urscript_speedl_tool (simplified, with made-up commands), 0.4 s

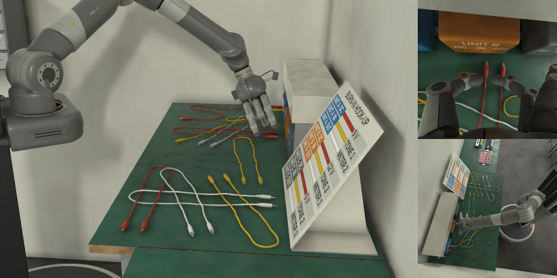R 199 525 1550, 44 89 -14, -13 -9 -99, 15, tips 0 -20 158, 30 125 157, 0 18 160, -30 125 157. Base. Camera 560, 0 35 94, 100 0 0

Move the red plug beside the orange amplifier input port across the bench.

speedl(in_tool([-0.026, -0.003, 0.045, -0.02, -0.01, 0.04]), a=5)
rq_move(230)
set_thumb([0.000, 0.000, 0.000])
set_index([0.000, 0.000, 0.000])
set_middle([0.000, 0.000, 0.000])
set_ring([0.000, 0.000, 0.000])
set_base([0.000, 0.000, 0.000])
